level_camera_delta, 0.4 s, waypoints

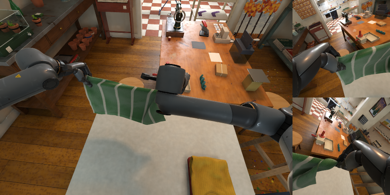R 122 438 385, 8 99 10, 52 -13 84, 0, tips 14 36 124, 24 50 125, 6 53 125, -13 48 121. L -250 437 428, 31 95 -3, -11 0 -99, 0, tips 16 -36 125, 24 -52 125, 6 -54 127, -13 -47 121. Base. Head 0 52. Camera 1568, 0 79 62, 100 0 0

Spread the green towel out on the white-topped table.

R500502500500501500500t504520493i499489496m500493497r500501500 L499499500500500500500t502478492i499511496m500509496r500500500 B500500500 E501500
